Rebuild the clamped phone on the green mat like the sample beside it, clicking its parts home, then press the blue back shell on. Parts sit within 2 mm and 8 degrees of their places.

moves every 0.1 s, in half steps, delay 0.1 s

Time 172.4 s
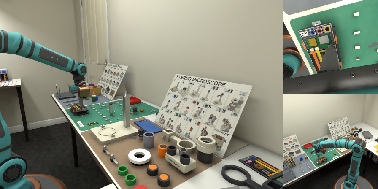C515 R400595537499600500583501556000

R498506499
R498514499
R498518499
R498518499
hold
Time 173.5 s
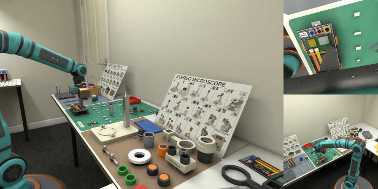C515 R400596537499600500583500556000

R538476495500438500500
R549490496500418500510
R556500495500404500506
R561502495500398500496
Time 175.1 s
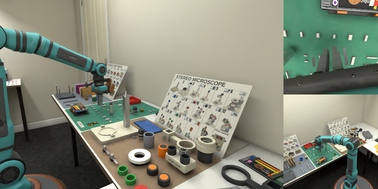C515 R434595535499600500418499558008

R563504495502394499500
R561504493502396499503
R558504494500400500500
R554502495500406500503
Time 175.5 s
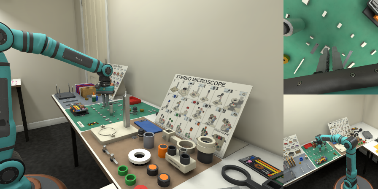C515 R443596534499600500400499506010

R544502495500420500500
R536502495500434500500
R527500496500452500500
R520500498500464500500
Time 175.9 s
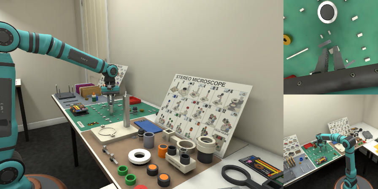C515 R451597533499600500408499462013

R514498498500474500500
R510498499500482500500
R505498499500488500500
R504498498500492500500
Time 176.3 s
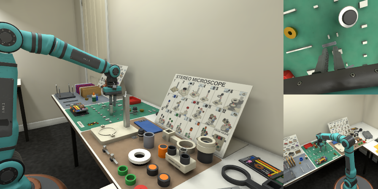C515 R454597533499600500416499447013

hold
hold
R498498499501498498500
hold
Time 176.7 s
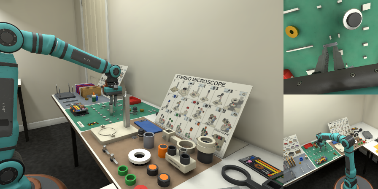C515 R455597533499600500417499444013

hold
R498496499500500500500
R498498499
R498510499
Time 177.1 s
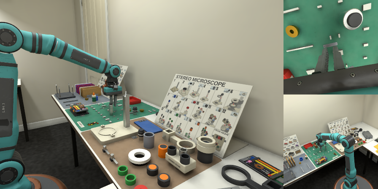C515 R455597533499600500418499443013

R500524500
R500536500
R500538500500498500500
R501530498
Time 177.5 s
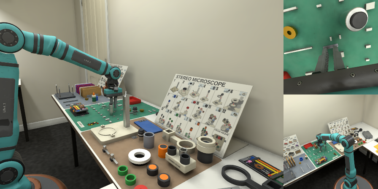C515 R455601533499600500418499443013

R502520497
R502512497
R501510498
R500512497
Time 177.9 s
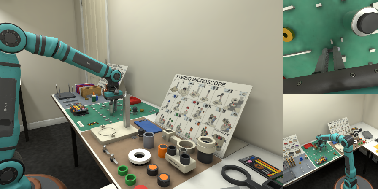C515 R456605533499600500418499443013

R497516498
R487516494
R476520488
R462520478
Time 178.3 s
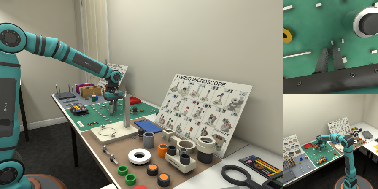C515 R456606533500600500418500442013

R452520471
R451520468
R456520469
R462520474
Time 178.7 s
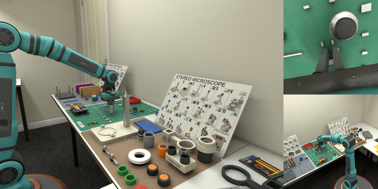C515 R450606530500600501418501442011

R469520478
R474520482
R479520485499500502503
hold
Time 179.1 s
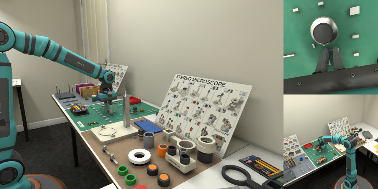C515 R447606528500600501418501442012

hold
hold
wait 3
R493506495
R497492498
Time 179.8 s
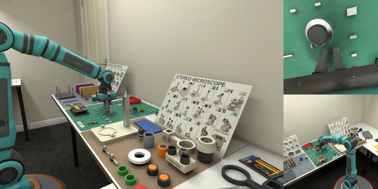C515 R446606527500600501418501442013

R498488499
R500486500
R502486504
R505490506500502500500
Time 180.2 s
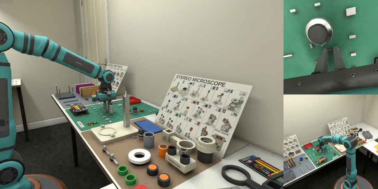C515 R446605527500600500418500442015

R505496506
R508502503
R504506501
R501508498
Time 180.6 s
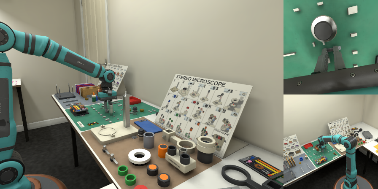C515 R447604528499600500418500443015

R498512499
R497514498
R488516492
R479520485
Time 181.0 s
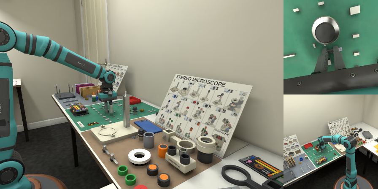C515 R447606528500600500418500443015

R467520474
R458520469
R453520463
R451520461
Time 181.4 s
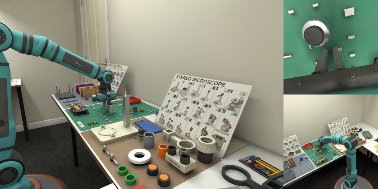C515 R445606526500600501418501443013

R448520459
R445520457
R441520455
R441520452
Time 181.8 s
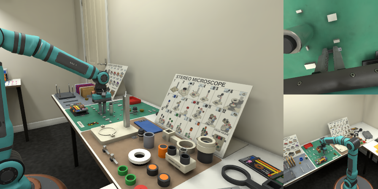C515 R438606521500600501418501443013

R439520451
R439520451
R439520451
R441520452
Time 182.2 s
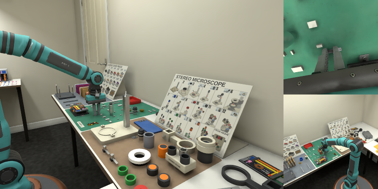C515 R430606515500600501418501443013

R440520454
R440520454
R439520455
R439518455
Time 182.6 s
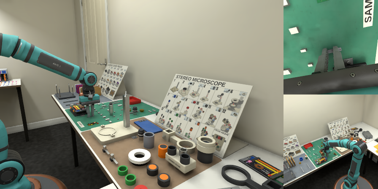C515 R423606508500600501418501443013

R437518457
R437518457
R444518461
R451518466
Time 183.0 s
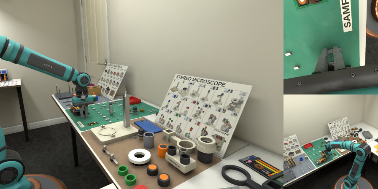C515 R414606503500600501418501443013

R461518473
R467518477
R475518480
R480518484
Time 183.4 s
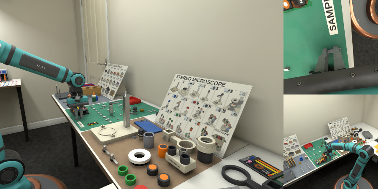C515 R409606499500600501418501443013

hold
hold
hold
hold
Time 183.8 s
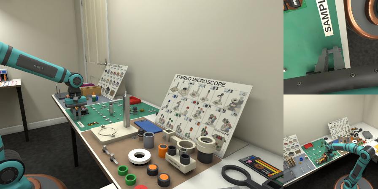C515 R407606498500600501418501443013

R484514489
R478512482
R471510478
R470510477499502502500
R473508479
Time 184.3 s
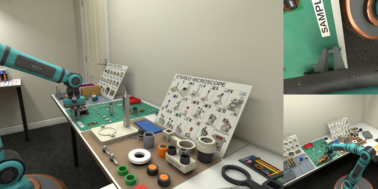C515 R405606496500600501418501443014

R476506481499502502500
R481506485
R486506488
hold
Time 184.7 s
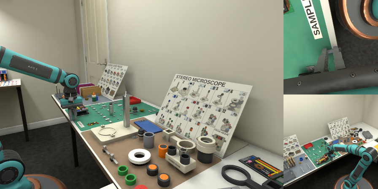C515 R402606494500600501417500444014

hold
hold
hold
R496486495
R496470495499504502500
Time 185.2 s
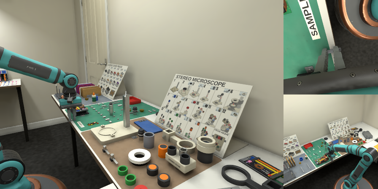C515 R401606493500600501417500444014

R493460496499522502500
R493458496500544500500
R490470494498570499500
R489482491498588499500
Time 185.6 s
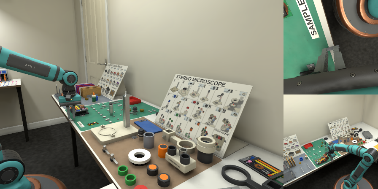C515 R400601493499600500413499451015

R486492492498600499500
R486496491500606500500
R485498491500608500500
R486498492500608500503
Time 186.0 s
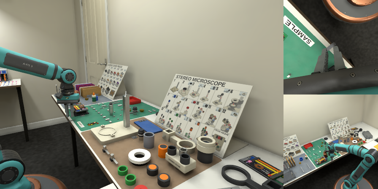C515 R399599492499600500400499498015

R487498492500606500500
R487498491500600500500
R488498492500586500500
R491498493499570498500
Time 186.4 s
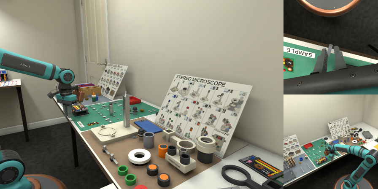C515 R397599491499600500414499551018

R494498495499552498500
R496498496500540500500
R497498497500528500500
R497498497500520500500
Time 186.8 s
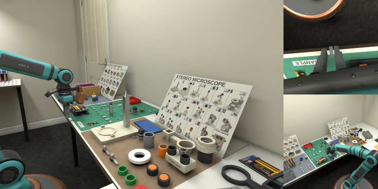C515 R395599490499600500436500576018

R498498499500514500500
R498500499
R498508499500506500500
R498518499
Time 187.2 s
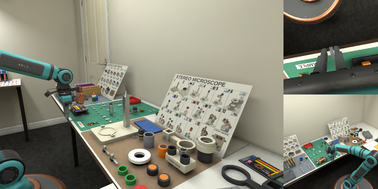C515 R395599490499600500443500582018

R498524499
R499526497
R499522497
R499518497
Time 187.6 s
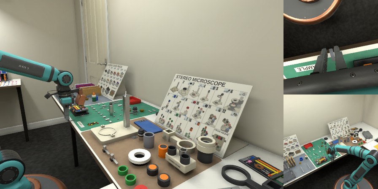C515 R395602490499600500444500583018

R500514500
R500510500
hold
hold
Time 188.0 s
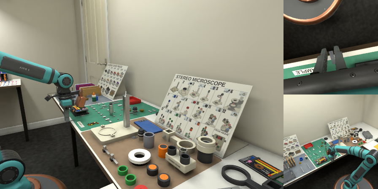C515 R395605490499600500444500583018

hold
hold
R499488497
R499476497
R499468497
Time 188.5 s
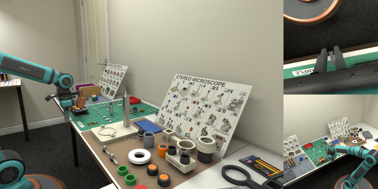C515 R395605490499600500444500583018

R501468498
R500472500
R500478500
R498482499
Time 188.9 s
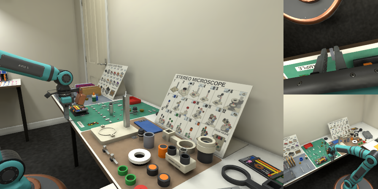C515 R395601490499600500444500583018

R501486498
hold
hold
hold
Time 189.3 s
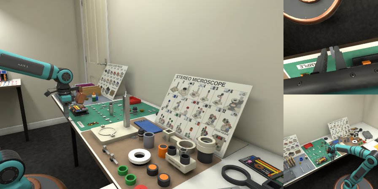C515 R395599490499600500444500583018

R498498499
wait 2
R498510499
R501522498
R501530498
R501532498
